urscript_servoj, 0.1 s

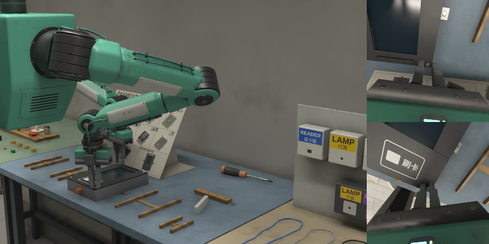R joints 75 17 -125 131 -130 73 -91, 264 -58 57, 2 -1 -100, 59 -81 2, 8. L joints 74 28 -108 106 68 -71 -98, 475 81 57, 0 1 -100, 4 100 1, 18. Torso joints 782. Base. Camera -654 -1344 638, 70 68 -23, 70 -72 0
servoj([1.3124, 0.2954, -2.1890, 2.2890, -2.2604, 1.2805, -1.5851]) # right
rq_move(237) # right
servoj([1.2923, 0.4923, -1.8778, 1.8560, 1.1869, -1.2414, -1.7156]) # left
rq_move(214) # left
set_torso([0.782])
set_base([0.000, 0.000, 0.0000])

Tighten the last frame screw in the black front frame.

servoj([1.1892, 0.3743, -2.0727, 2.2943, -2.2871, 1.3802, -1.1271]) # right
rq_move(255) # right
servoj([1.2417, 0.5043, -1.8162, 1.8603, 1.1545, -1.2897, -1.1905]) # left
set_base([0.000, 0.000, -0.0004])
